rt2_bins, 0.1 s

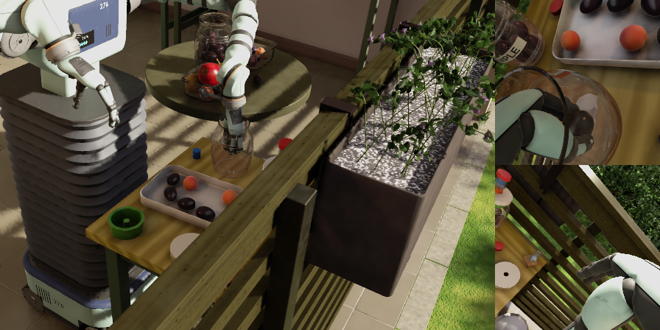R 432 -360 381, 0 0 -100, 100 0 0, 81, tips 13 -10 103, 18 89 104, 3 90 105. L 465 107 87, -40 24 -89, -78 42 46, 27, tips 14 -38 102, 18 -78 107, 3 -77 106. Base. Camera 1127 -1040 939, -37 73 -58, 86 50 8

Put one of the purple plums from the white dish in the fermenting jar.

0 128 128 128 128 128 128 0 128 128 128 128 128 128 128 128 128 128 128 119 131 132 127 218 128 128 128 128 128 128 128 128 128 128 128 128
